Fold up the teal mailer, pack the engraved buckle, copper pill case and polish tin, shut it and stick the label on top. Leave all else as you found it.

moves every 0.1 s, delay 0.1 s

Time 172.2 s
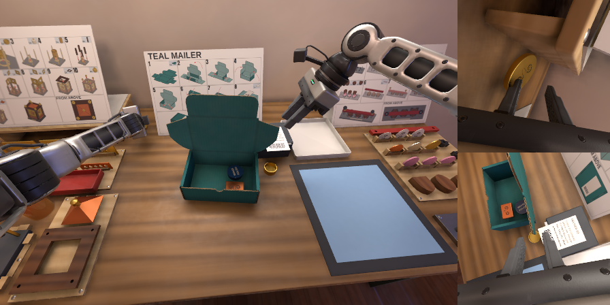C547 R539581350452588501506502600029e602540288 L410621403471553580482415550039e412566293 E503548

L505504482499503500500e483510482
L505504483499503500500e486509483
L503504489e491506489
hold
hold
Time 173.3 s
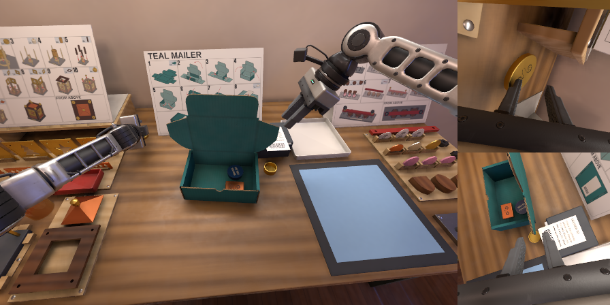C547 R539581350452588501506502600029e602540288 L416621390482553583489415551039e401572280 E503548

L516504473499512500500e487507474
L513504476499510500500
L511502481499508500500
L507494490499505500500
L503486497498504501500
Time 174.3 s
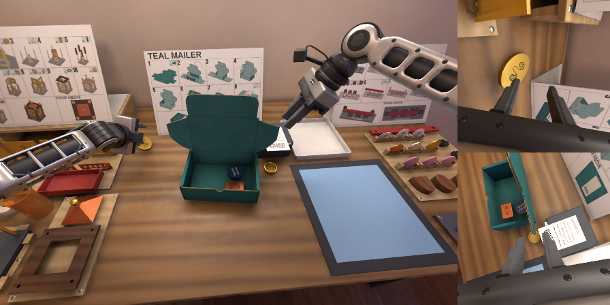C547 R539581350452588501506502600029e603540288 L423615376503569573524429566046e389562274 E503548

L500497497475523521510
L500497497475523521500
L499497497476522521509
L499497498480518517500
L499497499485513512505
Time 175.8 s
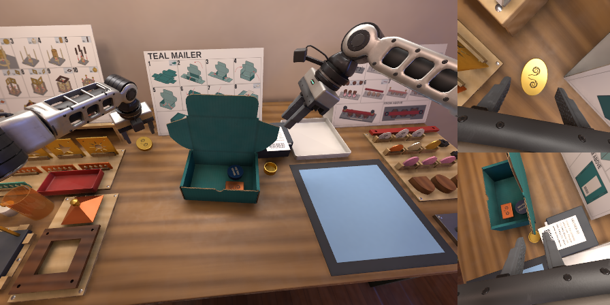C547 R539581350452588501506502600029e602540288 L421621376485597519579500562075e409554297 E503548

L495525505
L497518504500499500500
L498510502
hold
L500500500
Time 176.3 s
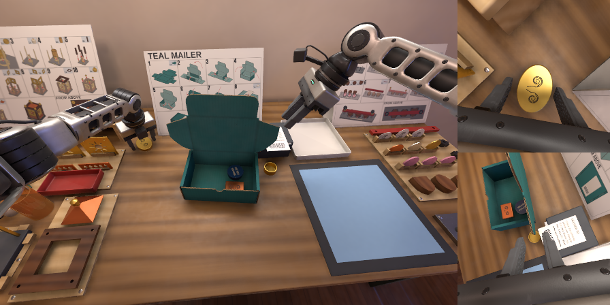C547 R539581350452588501506502600029e602540288 L419629377484597518577501564070e415557299 E503548

L500500500501500500461
hold
hold
hold
L500498500
L501491500
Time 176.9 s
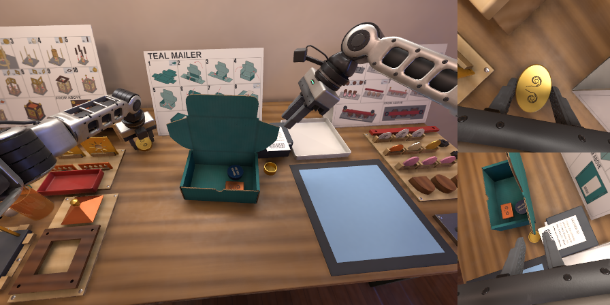C547 R539581350452588501506502600029e602540288 L419629377484597519577500564055e415558299 E503548

L501480499
L502467498e486484499
L502459497
L502464497
L502476498
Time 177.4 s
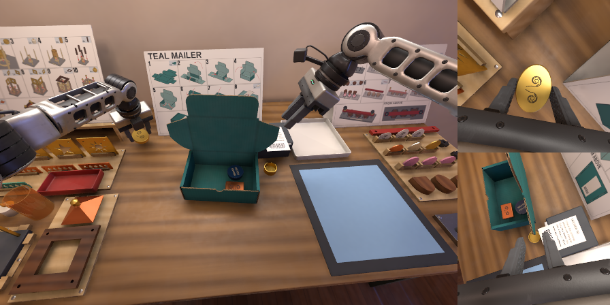C547 R539582350452588501506502600029e602541288 L420614376484597519577500563055e408551297 E503548

L501488499
hold
hold
hold
L501491500
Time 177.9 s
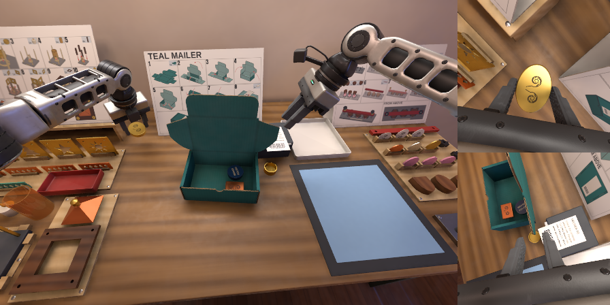C547 R539582350452588501506502600029e603540288 L420610376484597519577500564055e407549297 E503548

L502483498500501500500
L508483487500504499500
L516489473501508498500
L524494459502512497500
L531497449502514497500e469498473
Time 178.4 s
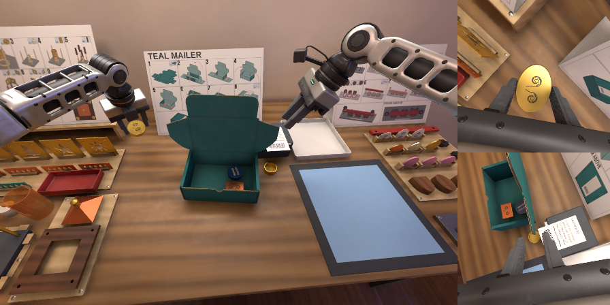C547 R539582350452588501506502600029e603540288 L427603365489597522584497554055e397548290 E503548

L534499445502515497500
L537500447501516497500
L543500454500517498500
L551501464500517499500
L558501478499518501500
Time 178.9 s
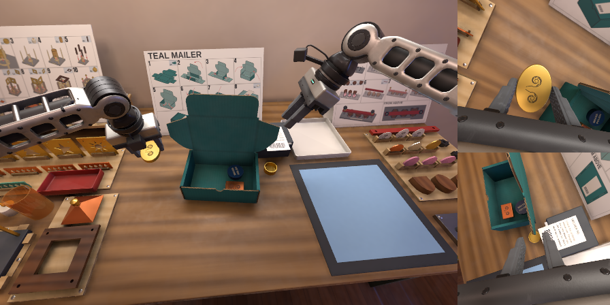C547 R539581350452588501506502600029e603540288 L447602341499596527595493529055e389548282 E503548

L562502489498517503500
L563501495498516504500e544506535
L559502497499515504500e546503532
L545510498500512503500
L529520499500508502500
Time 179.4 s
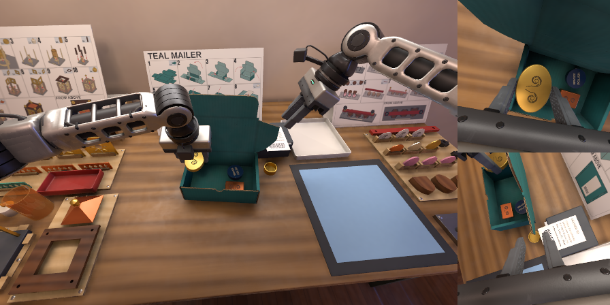C547 R539581350452588501506502600029e602540288 L479603336501597524600499499055e408552297 E503548

L513533499
L504542499
L500538500
L499529500
L500521499
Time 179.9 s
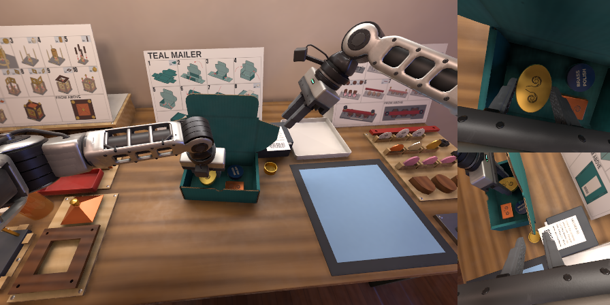C547 R539581350452588501506502600029e602540288 L485623336501597524600501494055e417562298 E503548

L500516499
L500509500
L500503500500501500512
hold
hold
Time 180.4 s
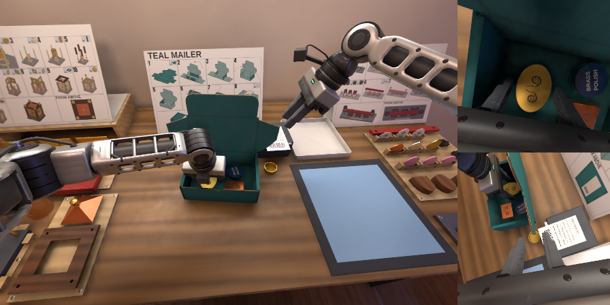C547 R539581350452588501506502600029e602540288 L485628335501597524600500493067e417564297 E503548

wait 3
L500498500
L500490500e498492503
L500478500
L500460501
L500446500500501500500
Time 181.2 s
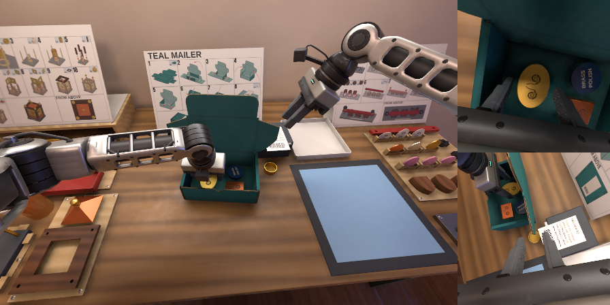C547 R539581350452588501506502600029e602540288 L485623335501597524600500493067e417561298 E503548

L502443498500508502500
L504448495501517505496
L507453492501529508500e504470511
L509457491502537511493
L511458492502541511500
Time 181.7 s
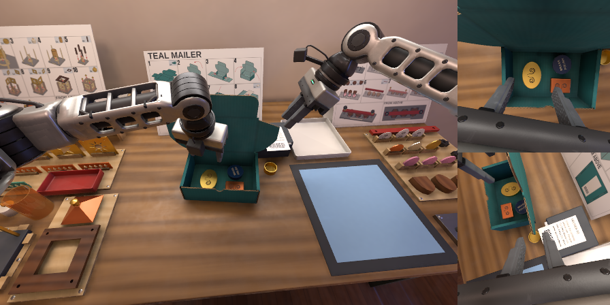C547 R539581350452588501506502600029e602540288 L487592333501597526591509460056e417544304 E503548

L515456496500541511496
L520454502499541511500
L523453508498541510500
L525454514497539510500
L525459520497536509503
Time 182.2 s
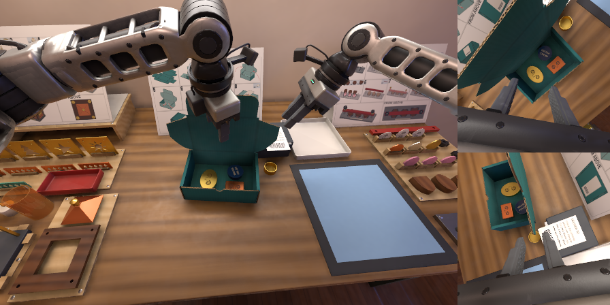C547 R539581350452588501506502600029e602540288 L497566334502597524533522408052e429528309 E503548

L522474533498527506500
L516489543500517504500
L510498539501509502500
L506501528501505501500
L503502514
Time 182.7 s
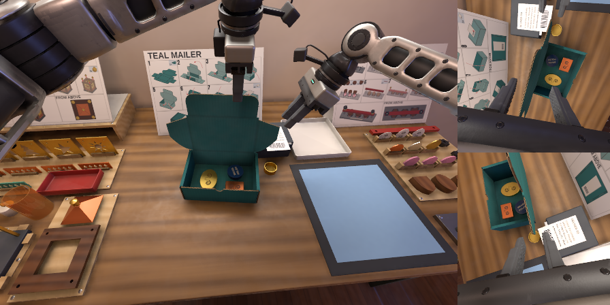C547 R539581350452588501506502600029e602540288 L507556351501598520495520402055e444522310 E503548

hold
hold
hold
R496508500499502500500
R492516499499503500500
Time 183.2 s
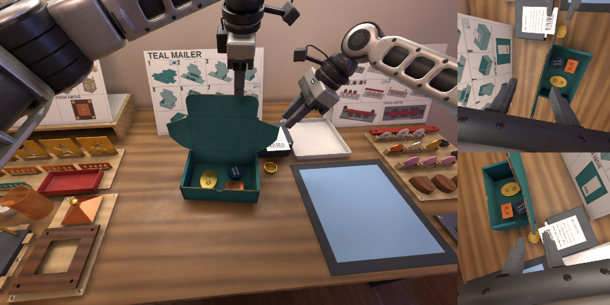C547 R539581350452588501506502600029e602540288 L507557354501598521494521402055e444522310 E503548

R490519499
R490518500500501500497
R491516500
R494511500
R498505500
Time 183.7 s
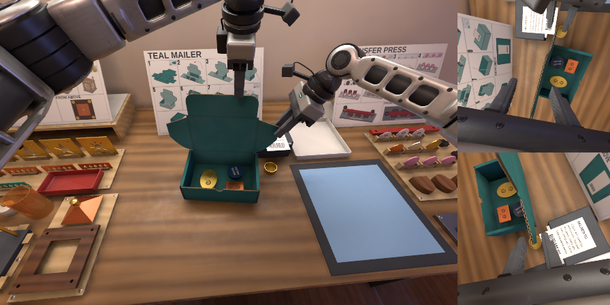C547 R534591350452588502509503600026e600545289 L507557354501598521494521402055e444522310 E503548

hold
hold
R500500500500500500497
R500500500500500500497
R500500500500500500475
hold
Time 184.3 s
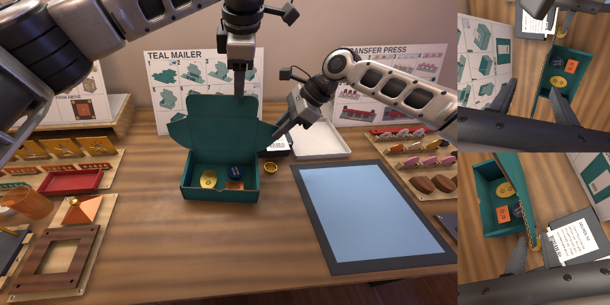C547 R534592350452588502509503600023e600545289 L507557354501598521494521402055e444522310 E503548

hold
hold
R500501498502501500500
R500502495506504500500
R499503491509508500500e519497485
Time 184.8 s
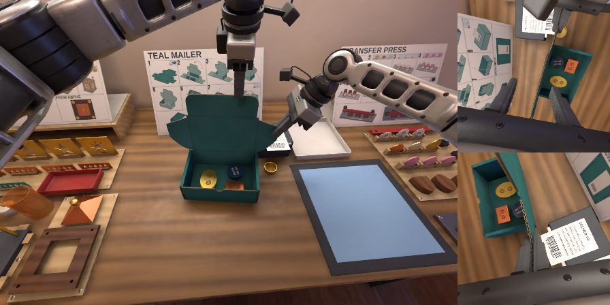C547 R534592349452588505510500599002e601545288 L507557354501598521494521402055e444522310 E503548

R499504487512511500500e523498480
R499505488511510500500 L500505501e499499500
R499504491508507501500 L500513501
R499504495505504501500 L499517498
R500503498502502500500 L499517491
